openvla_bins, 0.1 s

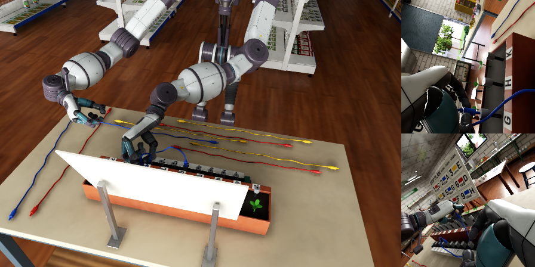R -372 -66 1102, 94 25 25, 2 66 -75, 12, tips 24 35 133, 26 81 135, 9 54 93. L -197 105 954, 18 98 0, 82 -15 56, 0, tips 23 -42 132, 30 -67 135, 8 -56 79. Base. Camera 861, 4 -75 -66

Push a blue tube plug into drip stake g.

128 128 128 128 128 128 27 128 128 128 128 128 128 128 128 128 128 129 129 128 128 128 0 128 128 128 128 128 128 128 128 128 128 128 128
